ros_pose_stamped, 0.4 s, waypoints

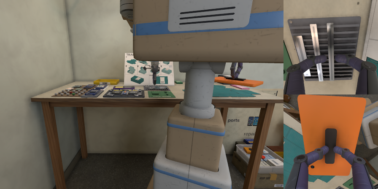R 333 -165 939, 0 0 -100, -87 50 0, 10, tips 0 -13 144, 0 14 145. L 493 327 827, 0 0 -100, 92 40 0, 17, tips 0 17 130, 0 -16 130. Base. Camera -552 -9 1029, 89 38 -25, 39 -92 1
right_pose: {position: {x: 0.3328, y: -0.1654, z: 0.9387}, orientation: {x: -0.500, y: 0.866, z: -0.001, w: 0.001}}
right_gripper: {position: 0.0099}
right_thumb: {thumb_x: 0.0000, thumb_y: -0.0127, thumb_z: 0.1436}
right_index: {index_x: 0.0000, index_y: 0.0138, index_z: 0.1449}
left_pose: {position: {x: 0.4932, y: 0.3274, z: 0.8267}, orientation: {x: 0.550, y: 0.835, z: 0.002, w: 0.001}}
left_gripper: {position: 0.0165}
left_thumb: {thumb_x: 0.0000, thumb_y: 0.0171, thumb_z: 0.1302}
left_index: {index_x: 0.0000, index_y: -0.0161, index_z: 0.1304}
base: {forward: 0.0000, left: 0.0000, turn_left: 0.000}

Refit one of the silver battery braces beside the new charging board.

right_pose: {position: {x: 0.3328, y: -0.1654, z: 0.9390}, orientation: {x: -0.500, y: 0.866, z: -0.001, w: 0.002}}
right_gripper: {position: 0.0000}
right_thumb: {thumb_x: 0.0000, thumb_y: 0.0229, thumb_z: 0.1188}
right_index: {index_x: 0.0000, index_y: -0.0348, index_z: 0.1032}
left_pose: {position: {x: 0.4943, y: 0.3280, z: 0.8094}, orientation: {x: 0.553, y: 0.833, z: 0.001, w: 0.000}}
left_gripper: {position: 0.0171}
left_thumb: {thumb_x: 0.0000, thumb_y: 0.0170, thumb_z: 0.1303}
left_index: {index_x: 0.0000, index_y: -0.0164, index_z: 0.1306}
base: {forward: 0.0001, left: -0.0001, turn_left: 0.000}
